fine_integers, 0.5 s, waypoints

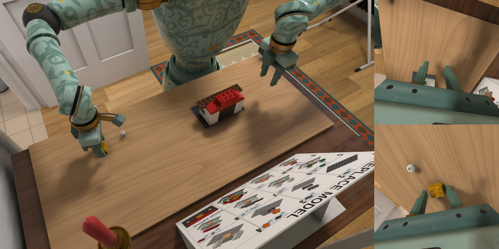R 424 -570 822, 0 0 -100, 96 -28 0, 46. L 485 -8 887, 0 0 -100, 100 2 0, 39. Base. Camera 872 -528 1470, -50 28 -82, 49 87 0
42401,-57011,82234,-25090,-18882,49,4636,48507,-798,88689,-22007,-22415,28,3937,0,0,0

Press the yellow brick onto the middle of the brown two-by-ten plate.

42401,-57011,81234,-25115,-18780,105,4636,48529,-796,88687,-22032,-22440,-22,3937,2,7,1
